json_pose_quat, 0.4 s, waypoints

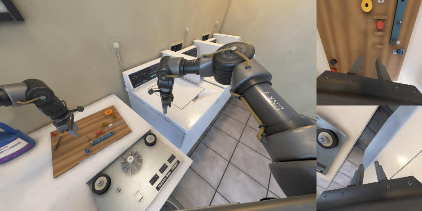R 594 -90 128, 0 0 -100, 100 1 0, 31. L 508 435 84, -1 0 -100, -93 -37 1, 39. Base. Camera 132 -7 613, 72 -6 -69, -9 -100 0
{"right": {"position": [0.594, -0.090, 0.128], "rotation": [0.000, 0.702, 0.712, 0.002], "gripper": 0.031}, "left": {"position": [0.508, 0.435, 0.084], "rotation": [0.003, 0.826, -0.563, -0.004], "gripper": 0.039}, "base": [0.000, 0.000, 0.000]}

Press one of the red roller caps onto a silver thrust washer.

{"left": {"position": [0.589, 0.584, 0.050], "rotation": [-0.001, 0.898, -0.440, -0.004]}}
